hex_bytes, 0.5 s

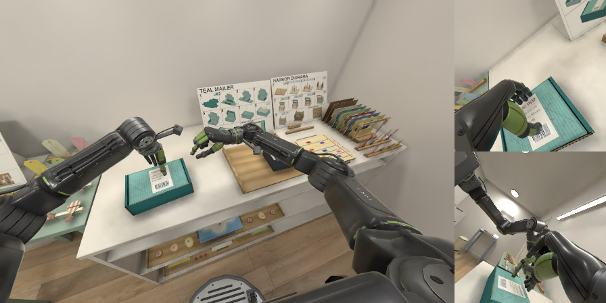R -106 367 375, -78 52 -36, -48 -85 -20, 4, tips 15 33 124, 16 61 126, 6 43 74, -10 40 66, -22 39 60. L -249 451 388, 8 98 -17, 42 -19 -89, 61, tips 15 -11 125, 22 -89 126, 4 -85 126, -13 -82 122, -28 -84 110. Base. Camera 1404, 0 69 72, 100 0 0

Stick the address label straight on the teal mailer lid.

80D808801800800800F41800800800800800800800800800800800800800800800667C446858008008006A48008008007F683680180080C7F9800800800800800800800800800
